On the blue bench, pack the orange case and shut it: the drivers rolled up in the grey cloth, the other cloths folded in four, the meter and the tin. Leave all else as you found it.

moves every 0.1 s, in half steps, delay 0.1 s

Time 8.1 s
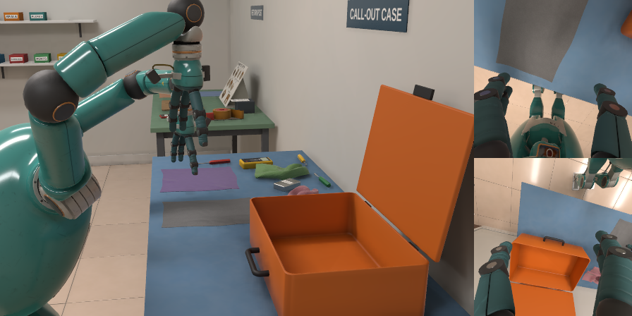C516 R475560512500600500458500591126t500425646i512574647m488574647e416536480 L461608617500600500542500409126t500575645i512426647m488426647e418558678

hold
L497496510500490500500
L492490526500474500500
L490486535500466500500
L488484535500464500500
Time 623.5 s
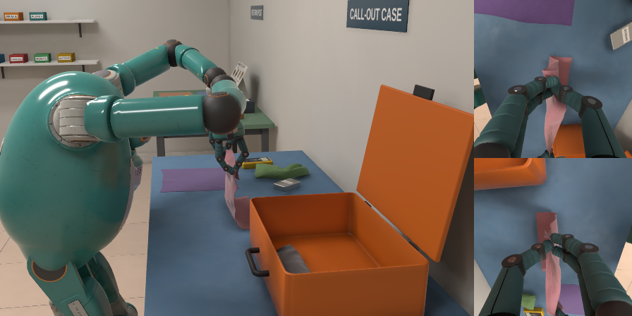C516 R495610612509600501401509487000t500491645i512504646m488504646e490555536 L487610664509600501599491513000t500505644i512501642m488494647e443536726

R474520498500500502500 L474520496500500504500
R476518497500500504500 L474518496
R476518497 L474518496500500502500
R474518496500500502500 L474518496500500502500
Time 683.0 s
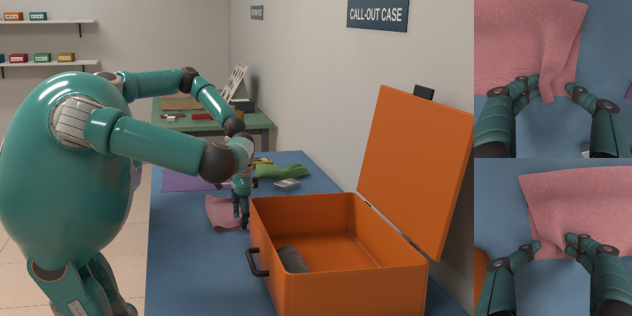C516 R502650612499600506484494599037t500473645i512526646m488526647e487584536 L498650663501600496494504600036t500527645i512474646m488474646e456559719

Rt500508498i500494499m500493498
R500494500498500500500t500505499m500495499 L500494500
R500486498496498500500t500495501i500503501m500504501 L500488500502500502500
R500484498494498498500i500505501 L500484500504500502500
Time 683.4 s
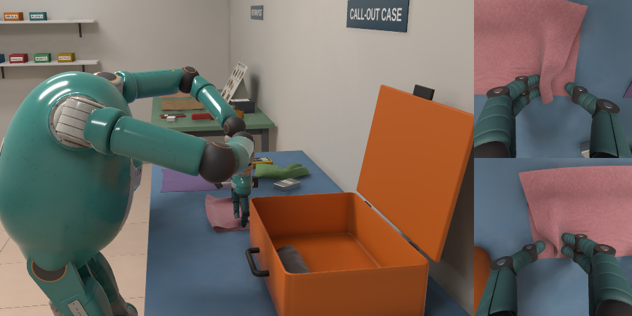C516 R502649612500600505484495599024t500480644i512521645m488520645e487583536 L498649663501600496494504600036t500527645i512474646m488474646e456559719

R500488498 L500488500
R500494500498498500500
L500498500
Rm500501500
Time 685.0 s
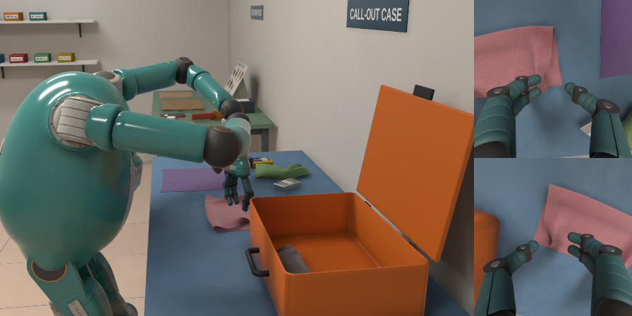C516 R499637613500600500445500584046t500468645i512531647m488531647e489575539 L495636667500600500514500599036t500527645i512474646m488474646e452551723

R492484504500464500500 L491480513502520500500
R492484504500464500500 L489480513500520502500
R492484504500464502500 L489482513500520502500
R492484502500466502500 L491482513500520500500
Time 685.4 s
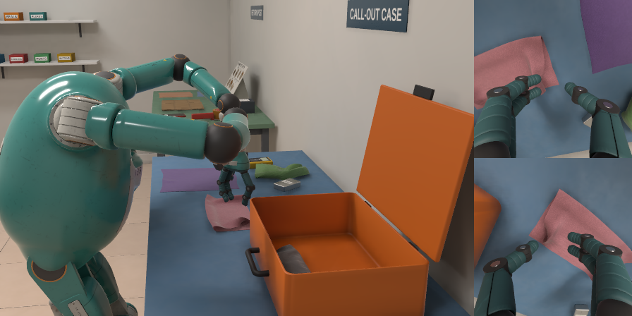C516 R498633614500600500424500565046t500468645i512531647m488531647e489572539 L493631671500600500529500596036t500527645i512474646m488474646e448549725

R494484502500466500500 L491480513500520500500
R492484504500464500500 L489480513500520500500
R492486504500464500500 L489482513500520500500
R494492508498466500500 L491490513498520500500
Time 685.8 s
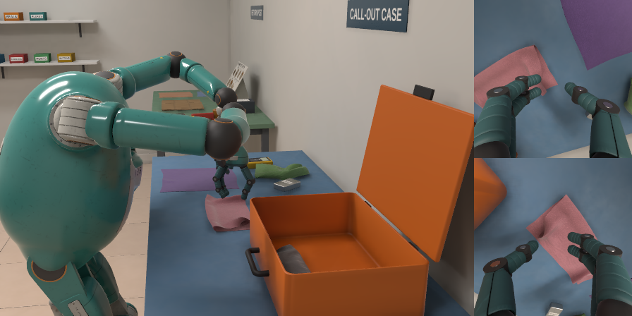C516 R496630614500600500409500542046t500468645i512531647m488531647e490570539 L490627673500600500544500590036t500527645i512474646m488474646e445547728

R495496510498466500500 L493494516496522498500
R495498512500466500500 L491498517494522498500
R497496512500466500500 L491498517494522498500
R495496510500466500500 L493498518496522498500e477494515
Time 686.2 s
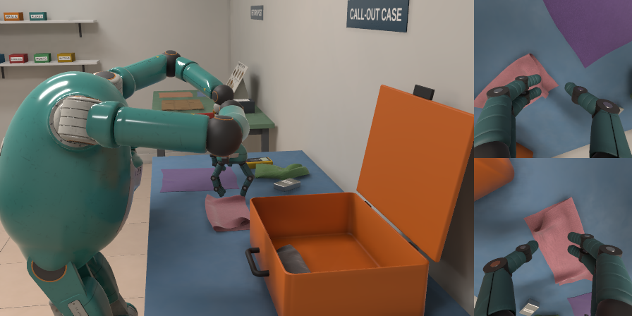C516 R495629616500600500402500517046t500468645i512531647m488531647e490569541 L488626677501600496558502581036t500527645i512474646m488474646e440546731

R495496510500466500500 L493496518496524498500e477490513
R495498512500466502500 L491496515494524498500
R497496512500468502500 L493496516494522496500
R495498510500468500500 L493498518496522498500
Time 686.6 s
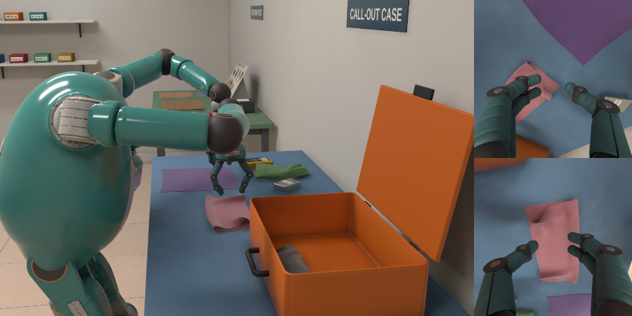C516 R494628619500600500400500491046t500468645i512531647m488531647e490568543 L487625680502600492572504570036t500527645i512474646m488474646e435545735

R495498510500466500500 L493498518496522498500
R495498512500466500500 L491498515494522498500
R495496512500466500500 L491498517494522498500
R495496510500466500500 L493496518496522498500
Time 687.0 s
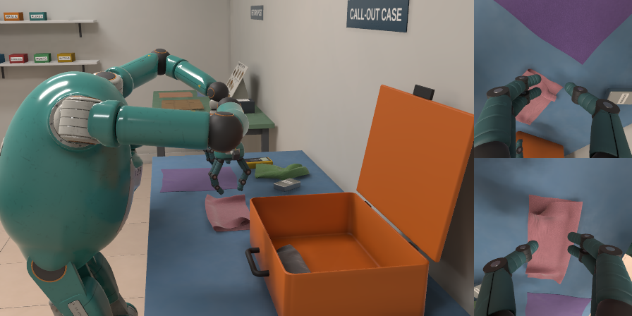C516 R493627621500600500406500466046t500468645i512531647m488531647e490568546 L485625684503599488583505556036t500527645i512474646m488474646e429545737

R497498510500466500500 L493498518496522498500
R497498510500466500500 L493498518494522498500
R495498512500466500500 L493498516494522498500
R497502514500466500500 L495500512494516496500
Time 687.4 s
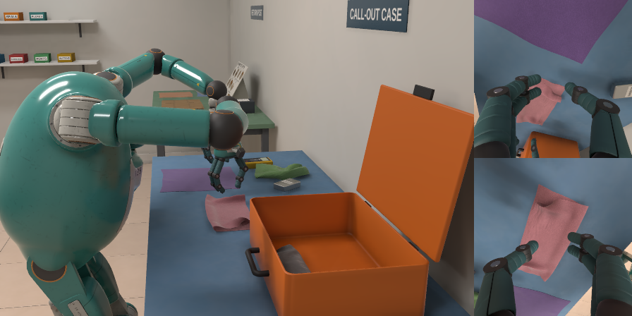C516 R492627623500600500418500443046t500468645i512531647m488531647e491567548 L484624688502599483591505541036t500527645i512474646m488474646e425545739

R499508514500466500500 L498504508492510496500
R499508514500466500500 L498506506492508498500
R497508514500466500500 L500506508492508498500
R497508514500468500500 L500506508492508496500
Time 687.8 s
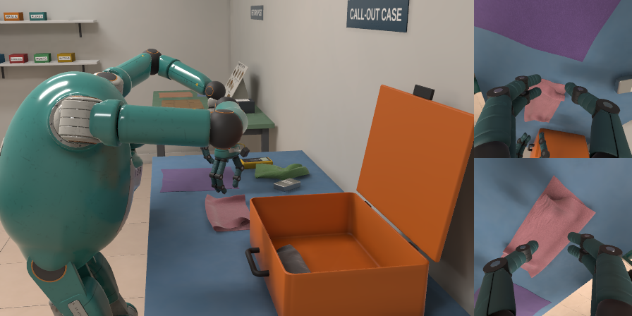C516 R492628627500600500436500423046t500468645i512531647m488531647e491567551 L483625689503597478594504533036t500527645i512474646m488474646e421545741

R497508514500468500500 L500506506492508496500
R497508514500466502500 L500506506492508496500
R499510514500466502500 L500506506492508496500
R499510514500466500500 L500506506492508498500
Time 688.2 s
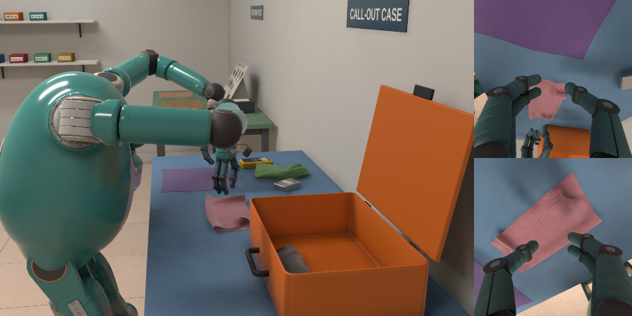C516 R491630630500600500458500409046t500468645i512531647m488531647e490568554 L483626691505596472596503527036t500527645i512474646m488474646e418546742

R499508516500466500500 L500506506492508498500
R497508516500466500500 L500506508492508496500
R497508514500466500500 L500506508492508496500
R497508514500466500500 L498506506492508498500
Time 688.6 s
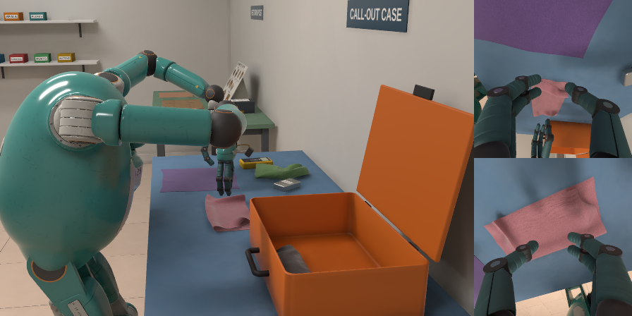C516 R490632633500600500483500401046t500468645i512531647m488531647e490568558 L483627692506594466598502521036t500527645i512474646m488474646e416546743

R499508514500466500500 L498506506492508498500
R499510514500466500500 L500506508490508495500
R499508512502470500500 L500506506492508496500
R500504508502482500500
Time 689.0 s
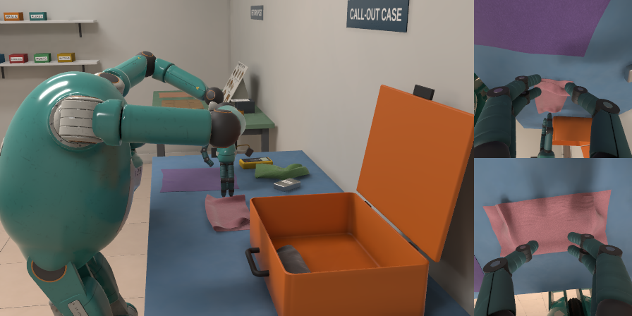C516 R490634636500600500509500400046t500468645i512531647m488531647e489569561 L483629693506591459599500515036t500527645i512474646m488474646e415547743

hold
L500500500
hold
R500504500
R502516502
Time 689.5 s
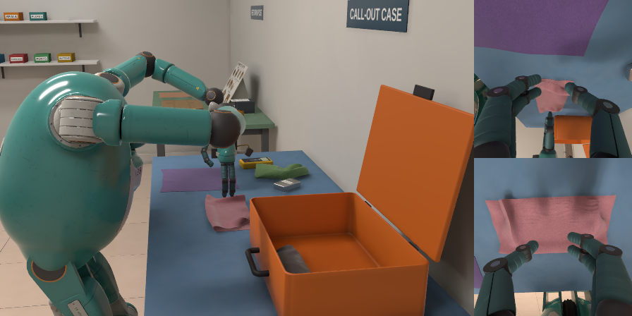C516 R490634637500600500514500401046t500468645i512531647m488531647e489569561 L483629693506591459599500513036t500527645i512474646m488474646e415548743

R502528502
R502534502498502500500
R504534504
R504534504
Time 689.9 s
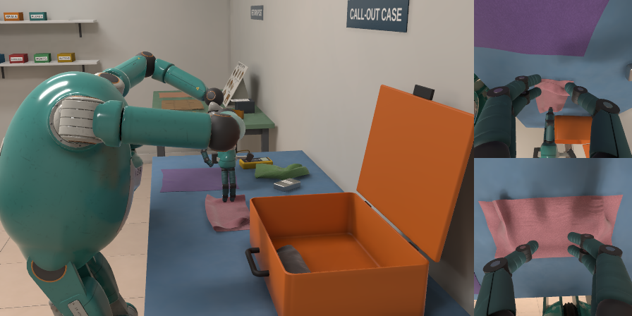C516 R491639637500600500513500401046t500468645i512531647m488531647e489572562 L483629694506591459599500513036t500527645i512474646m488474646e415548743

R504532504
R502524502
R500516500
R500514500
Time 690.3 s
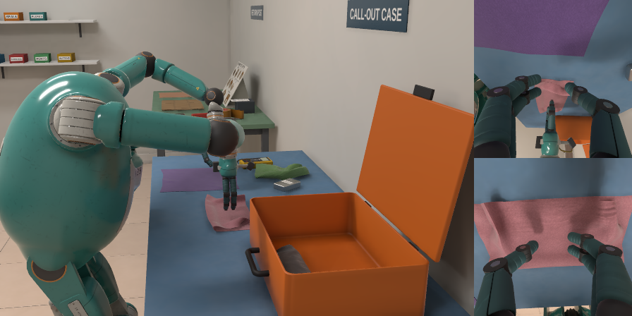C516 R491646638500600499513499401046t500468645i512531647m488531647e488576564 L483629694506591459599500513036t500527645i512474646m488474646e415548743

R500514500
R500514500
R500512500
hold
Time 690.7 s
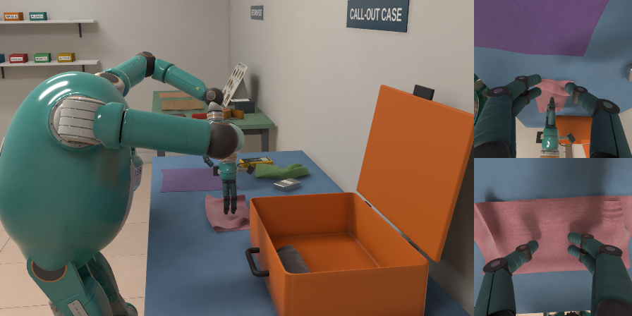C516 R491649638500600499513499401046t500468645i512531647m488531647e488577564 L483629694506591459599500513036t500527645i512474646m488474646e415548743

hold
hold
R500502500
R500504500
R500504500
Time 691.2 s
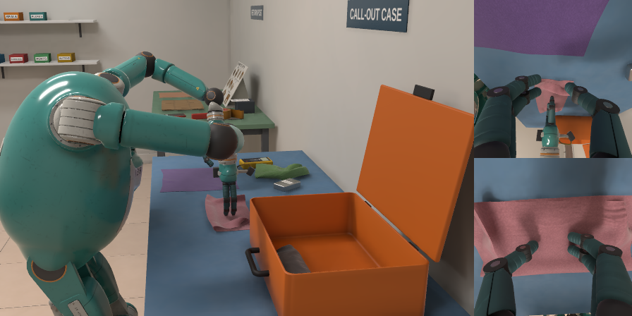C516 R491650638500600499513499401046t500468645i512531647m488531647e487578564 L483629694506591459599500513036t500527645i512474646m488474646e415548743

R500504500
R500506500
R500506500
R500506500
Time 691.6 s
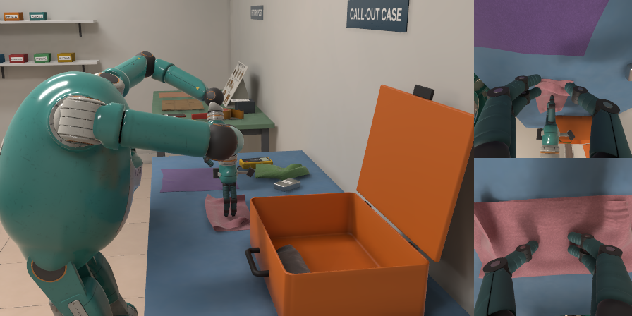C516 R491651638500600500513500401046t500468645i512531647m488531647e487578564 L483629693506591459599500513036t500527645i512474646m488474646e415548743

hold
Rm500499500
R500508498
Rt500499501
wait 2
Rt500504500i500495500m500495500
R500506500t500505500
Rm500495500
Rt500505500i500495500m500495500
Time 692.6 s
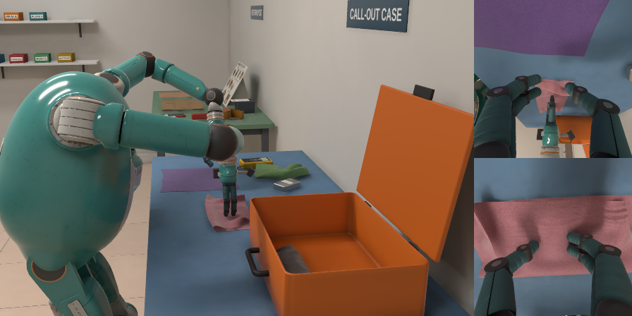C516 R491651638500600500513500401041t500470645i512528646m488529646e487578564 L482629693506591459599500513036t500527645i512474646m488474646e415548743

Rt500505500i500495500m500495500
Rt500505500m500495500
Rt500505500i500495500m500495500
Rt500505500i500495500m500495500
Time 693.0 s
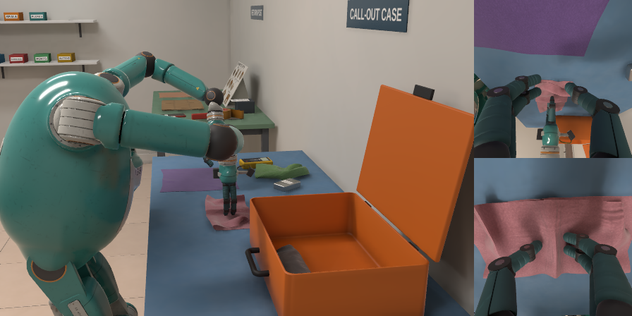C516 R491651638500600500513500401031t500475645i512523646m488524646e487578564 L482629693506591459599500513036t500527645i512474646m488474646e415548743

Rt500504500m500496500
Rt500504500i500496500m500496500
Rt500504500i500496500m500496500
Rt500504500i500496500m500496500
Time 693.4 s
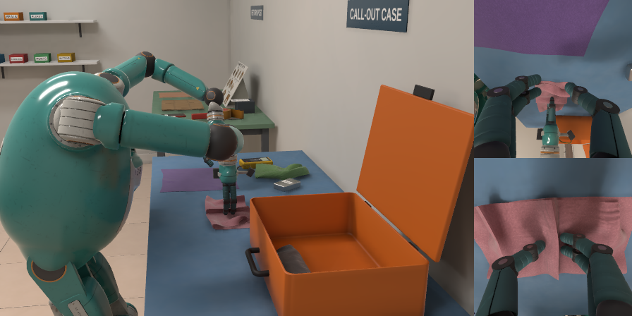C516 R491651638500600500513500401022t500480645i512519646m488519646e487578564 L483629693506591459599500513036t500527645i512474646m488474646e415548743

R500508498t500504500i500496500m500496500
Rt500504500i500496500m500496500
R500506498i500496500m500496500
Rt500503501i500496501m500496501
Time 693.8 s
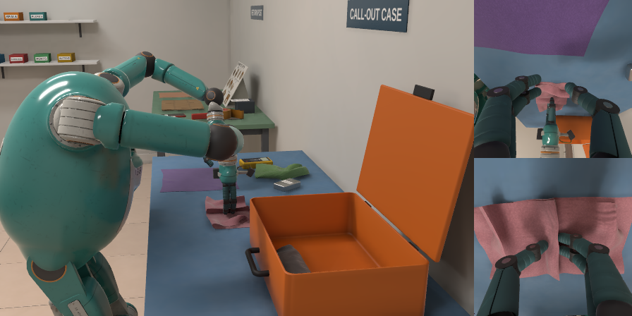C516 R491651638500600500513500401013t500485645i512514646m488514646e487578564 L482629693506591459599500513036t500527645i512474646m488474646e415548743

Rt500504500i500496500m500496500
Rt500504500i500495500m500495500
R500508498t500505500i500494500m500495500
Rt500502500m500495500
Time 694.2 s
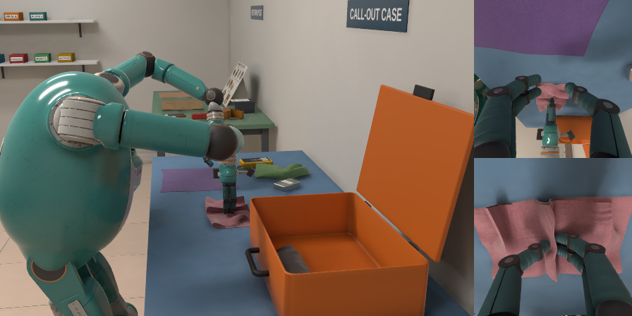C516 R491651638500600500513500401007t500487645i512511647m488511647e487578564 L482629694506591459599500513036t500527645i512474646m488474646e415548743

Rt500499500i500494500m500494500
R500508498i500493499m500494499
R500506498i500493499m500493499
Ri500493499m500493499
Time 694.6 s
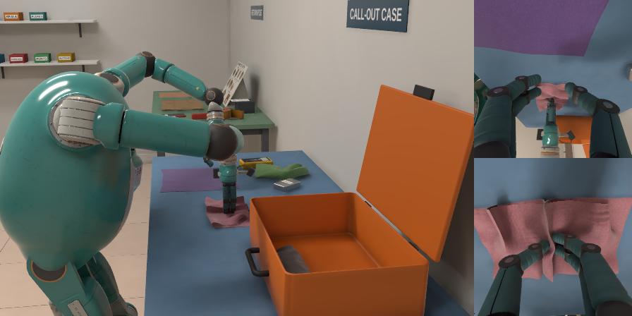C516 R491650638500600500513500401004t500486646i512507647m488507647e487578564 L482629693506591459599500513036t500527645i512474646m488474646e415548743

Ri500497499m500496499
Rt500511496i500492496m500493496
Rt500519492i500487493m500487493
Rt500524488i500483491m500483491
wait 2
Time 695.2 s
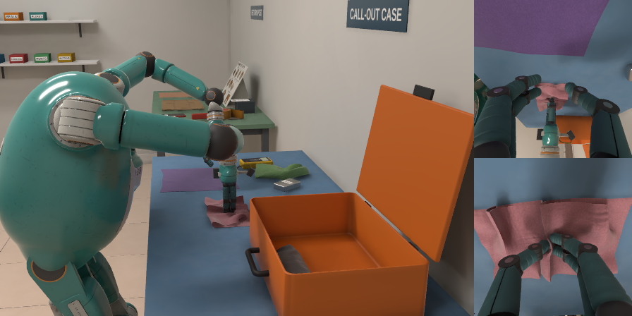C516 R491650638500600500513500401000t500487646i512503647m488505647e487578564 L483629693506591459599500513036t500527645i512474646m488474646e415548743

R500506500
hold
R500508500
hold
Rt500522489
R500506500
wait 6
R500508500
hold
hold
R500506500
hold
hold
R500498500
R500496500
R500492500
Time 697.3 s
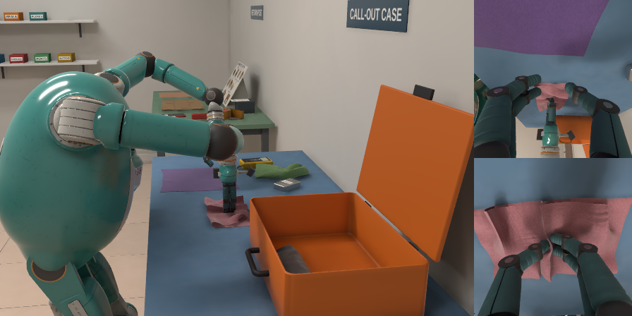C516 R491650638500600500513500401000t500487645i512503647m488505647e487578564 L482629693506591459599500513036t500527645i512474646m488474646e415548743

R498488500
R498488500
R500488500
R500480498
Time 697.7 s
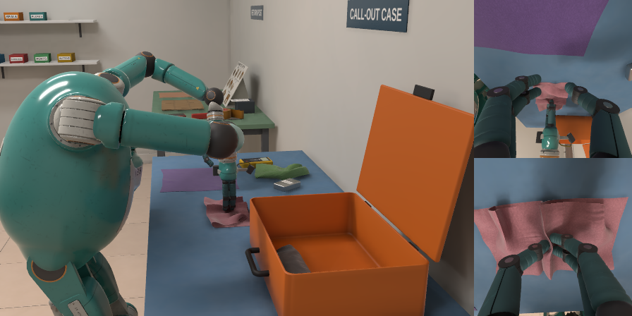C516 R491648638500600500513500401000t500487646i512503647m488505647e488577564 L483629693506591459599500513036t500527645i512474646m488474646e414548743

R500474498500498500500
R500474500
R498474502
R500472500
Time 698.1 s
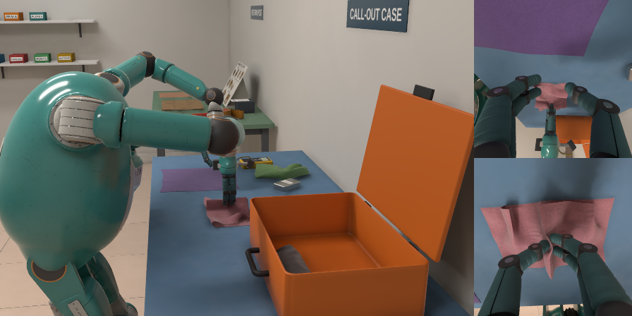C516 R491643638500600500514500401000t500487646i512503647m488505647e488574563 L483629693506591459599500513036t500527645i512474646m488474646e414548743

R500472500
R500472500
R500474500
R500484500
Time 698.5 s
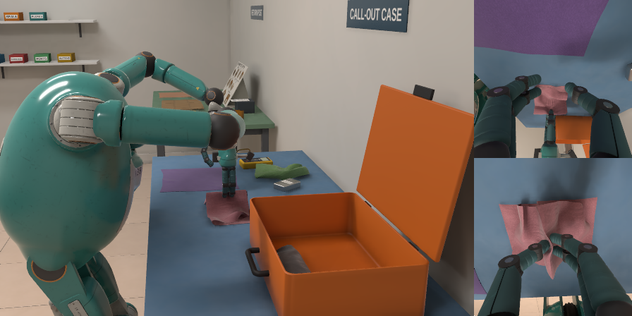C516 R491637638500600500514500401000t500487646i512503647m488505647e489571563 L483629694506591459599500513036t500527645i512474646m488474646e414548743

hold
hold
hold
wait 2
R500486500
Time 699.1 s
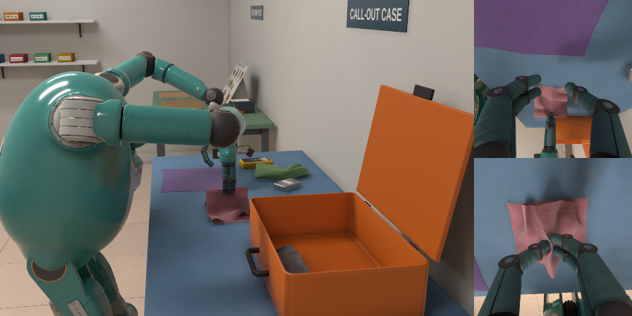C516 R491635638500600500514500401000t500487646i512503647m488505647e489569563 L483629693506591459599500513036t500527645i512474646m488474646e415548743

R500470498
R502462498
R502464498
R502466498500502502500
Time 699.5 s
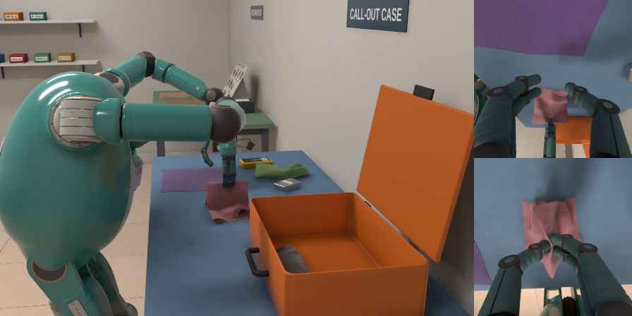C516 R491628637500600500514500401000t500487646i512503647m488505647e489566563 L483629693506591459599500513036t500527645i512474646m488474646e415548743

R502464498
R502464498
R500464498
R500460498
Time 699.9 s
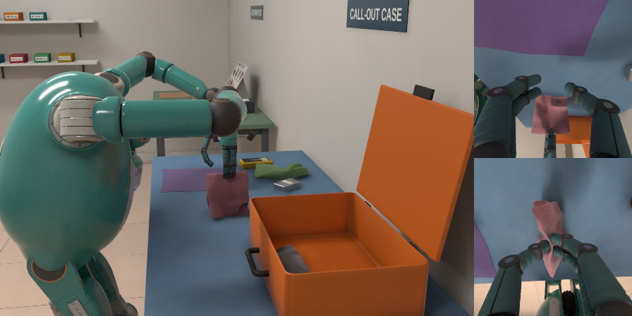C516 R492621637499600500513500401000t500487646i512503647m488505647e490562562 L483629694506591459599500513036t500527645i512474646m488474646e415548743

R502458496
R502456494
R502454494
R502456496
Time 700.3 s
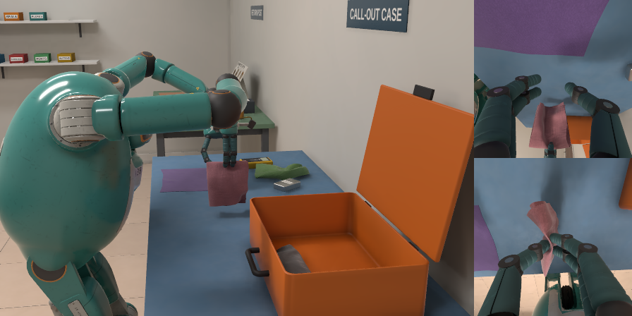C516 R492611636500600500513500401000t500487646i512503647m488505647e490557561 L483629694506591459599500513036t500527645i512474646m488474646e415548743

R502458498
R502474496
R502492498
hold
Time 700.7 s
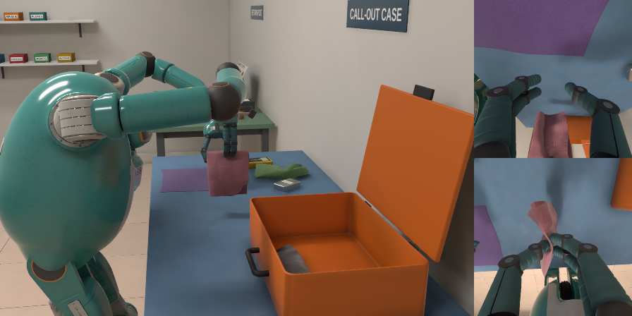C516 R493604635499600500513500401000t500487646i512503647m488505647e490553561 L483629694506591459599500513036t500527645i512474646m488474646e415548743

hold
hold
hold
hold
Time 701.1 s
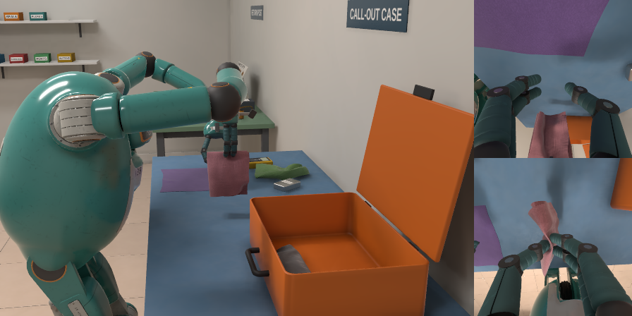C516 R493604635499600500513500401000t500487646i512503647m488505647e490553561 L483629693506591459599500513036t500527645i512474646m488474646e415548743

hold
hold
hold
hold
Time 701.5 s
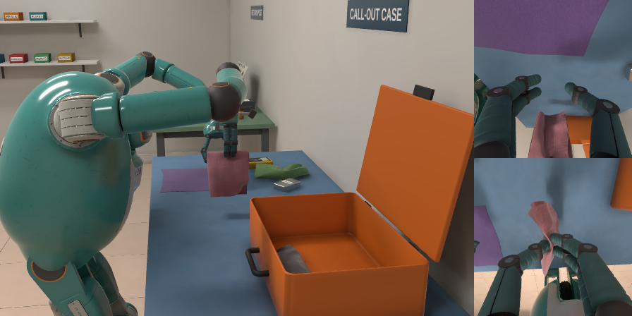C516 R493604635499600500513500401000t500487646i512503647m488505647e490553561 L483629694506591459599500513036t500527645i512474646m488474646e415548743

R500500500502500500500
hold
hold
hold
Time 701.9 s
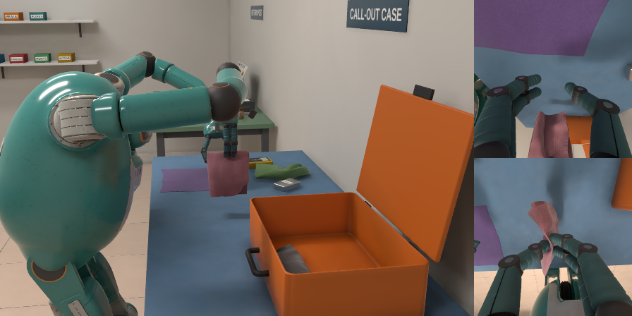C516 R493604635499600500513500401000t500487646i512503647m488505647e490553560 L483629693506591459599500513036t500527645i512474646m488474646e415548743

hold
hold
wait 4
R511482489500512500500
R522466475500524498500
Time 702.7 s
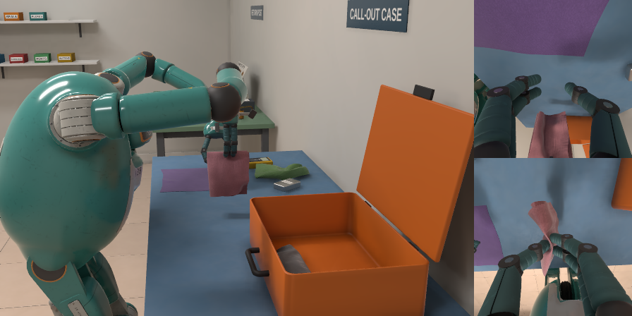C516 R493604635499600500512500401000t500487646i512503647m488505647e490553560 L483629694506591459599500513036t500527645i512474646m488474646e415548743

R526458471500528498500
R526460471500528500500
R528460472500528500500
R526460473500528500500
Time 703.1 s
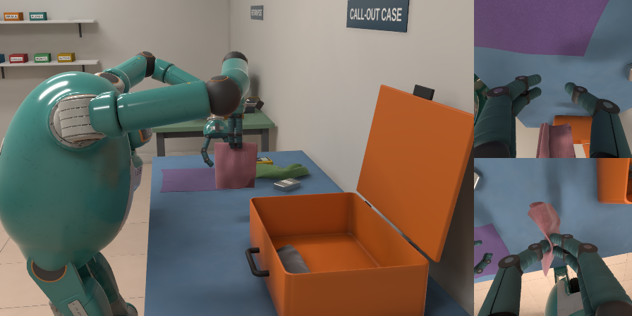C516 R499595629500600501490501400000t500487645i512503647m488505647e490548556 L483629693506591459599500513036t500527645i512474646m488474646e415548743

R526460473500528500500
R526464471500528500500e495468478
R530474464500528496500e492464467
R535488458502528494500e494478460
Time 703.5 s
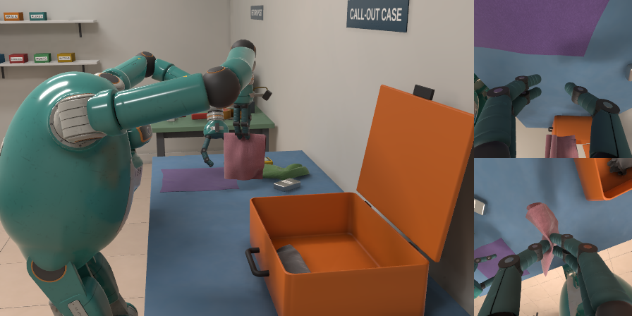C516 R505587623501600501469501405000t500487645i512503647m488505647e489543551 L483629694506591459599500513036t500527645i512474646m488474646e415548743

R535492456504528494500
R535498454502528494500
R535494454502528492500
R535494456502528492500
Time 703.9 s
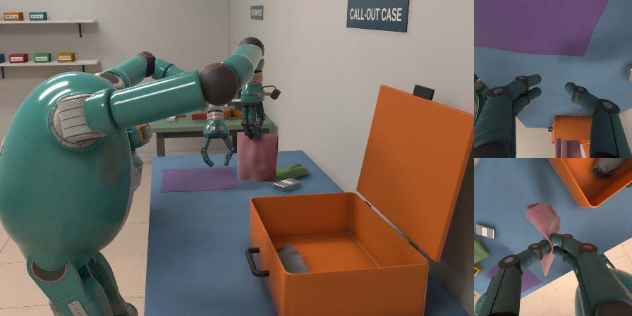C516 R513585613506600502450505414000t500487645i512503647m488505647e488539542 L483629693506591459599500513036t500527645i512474646m488474646e415548743

R535494456502528492500
R535494456504528492500
R535496454504528492500
R535494454502528492500
